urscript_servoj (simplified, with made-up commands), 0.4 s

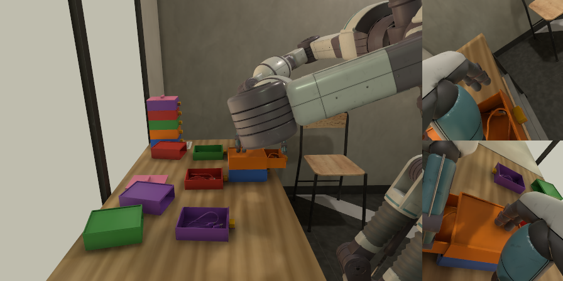R joints 93 86 -98 123 104 -40 -48, 473 -334 122, -1 1 -100, 35 94 1, 119, tips 22 -19 149, 30 135 151, 6 136 151. L joints 94 12 -99 123 52 -57 30, 351 -258 140, 2 2 -100, -3 100 2, 119, tips 22 24 147, 30 -134 151, 6 -135 152. Torso joints 499. Base. Camera 590 817 509, 3 -95 -31, -100 -2 -3
right: servoj([1.6277, 1.5034, -1.7074, 2.1408, 1.8216, -0.7066, -0.8356])
right: rq_move(0)
right: set_thumb([0.022, -0.019, 0.149])
right: set_index([0.030, 0.135, 0.151])
right: set_middle([0.006, 0.136, 0.151])
left: servoj([1.6361, 0.2055, -1.7286, 2.1502, 0.8990, -0.9940, 0.5187])
left: rq_move(0)
left: set_thumb([0.022, 0.024, 0.147])
left: set_index([0.030, -0.134, 0.151])
left: set_middle([0.006, -0.135, 0.152])
set_torso([0.499])
set_base([0.000, 0.000, 0.0000])

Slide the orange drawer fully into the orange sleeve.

right: servoj([1.6279, 1.4967, -1.7092, 2.1371, 1.8084, -0.7183, -0.8211])
right: set_middle([0.006, 0.134, 0.152])
left: servoj([1.5841, 0.2529, -1.7730, 2.2680, 0.8022, -1.0155, 0.5813])
left: set_thumb([0.021, 0.019, 0.149])
left: set_index([0.030, -0.135, 0.151])
